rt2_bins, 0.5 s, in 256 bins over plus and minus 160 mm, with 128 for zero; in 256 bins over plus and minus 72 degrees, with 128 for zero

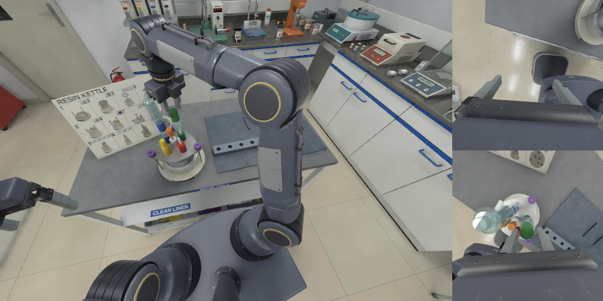R 505 -11 305, 10 6 -99, 55 -83 0, 40. L 271 341 286, 0 0 -100, 0 -100 0, 110. Base. Head -22 55. Camera 39 -26 659, 53 -22 -82, -37 -93 0

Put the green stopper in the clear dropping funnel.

0 103 91 166 128 128 128 116 128 128 128 128 128 128 0 128 128 128 128 128
